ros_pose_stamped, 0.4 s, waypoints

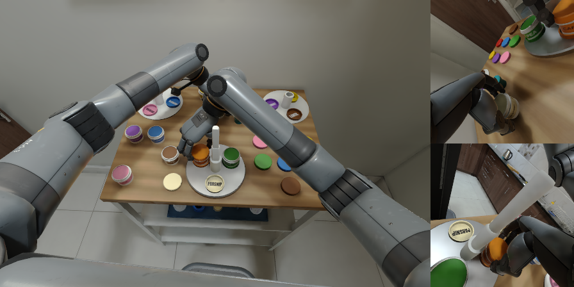R 459 87 66, 0 2 -100, -60 80 2, 47, tips 17 12 124, 26 77 125, 6 75 124, -14 43 57. L 669 46 33, 22 -7 -97, 27 96 -1, 62, tips 16 -7 124, 27 -86 125, 6 -86 125, -13 -40 66. Base. Head 5 55. Camera 121 6 591, 57 5 -82, 9 -100 0
right_pose: {position: {x: 0.4587, y: 0.0874, z: 0.0663}, orientation: {x: -0.319, y: 0.948, z: 0.012, w: 0.004}}
right_gripper: {position: 0.0472}
right_thumb: {thumb_x: 0.0170, thumb_y: 0.0124, thumb_z: 0.1236}
right_index: {index_x: 0.0263, index_y: 0.0774, index_z: 0.1246}
right_middle: {middle_x: 0.0056, middle_y: 0.0748, middle_z: 0.1240}
right_ring: {ring_x: -0.0135, ring_y: 0.0426, ring_z: 0.0566}
left_pose: {position: {x: 0.6693, y: 0.0458, z: 0.0327}, orientation: {x: 0.133, y: 0.984, z: -0.019, w: 0.116}}
left_gripper: {position: 0.0618}
left_thumb: {thumb_x: 0.0163, thumb_y: -0.0072, thumb_z: 0.1236}
left_index: {index_x: 0.0271, index_y: -0.0856, index_z: 0.1248}
left_middle: {middle_x: 0.0056, middle_y: -0.0855, middle_z: 0.1247}
left_ring: {ring_x: -0.0131, ring_y: -0.0399, ring_z: 0.0664}
base: {forward: 0.0000, left: 0.0000, turn_left: 0.000}
head: {pan: 0.095, tilt: 0.960}

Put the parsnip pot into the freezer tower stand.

right_pose: {position: {x: 0.4587, y: 0.0874, z: 0.0483}, orientation: {x: -0.316, y: 0.949, z: 0.008, w: 0.007}}
right_gripper: {position: 0.0316}
right_thumb: {thumb_x: 0.0210, thumb_y: 0.0536, thumb_z: 0.1116}
right_index: {index_x: 0.0243, index_y: 0.0554, index_z: 0.1196}
right_middle: {middle_x: 0.0056, middle_y: 0.0556, middle_z: 0.1180}
right_ring: {ring_x: -0.0133, ring_y: 0.0418, ring_z: 0.0573}
left_pose: {position: {x: 0.6693, y: 0.0458, z: 0.0287}, orientation: {x: 0.131, y: 0.985, z: -0.023, w: 0.110}}
left_gripper: {position: 0.0281}
left_thumb: {thumb_x: 0.0173, thumb_y: -0.0222, thumb_z: 0.1232}
left_index: {index_x: 0.0258, index_y: -0.0726, index_z: 0.1244}
left_middle: {middle_x: 0.0056, middle_y: -0.0739, middle_z: 0.1244}
left_ring: {ring_x: -0.0133, ring_y: -0.0403, ring_z: 0.0662}
base: {forward: -0.0001, left: 0.0000, turn_left: 0.001}
head: {pan: 0.092, tilt: 0.959}
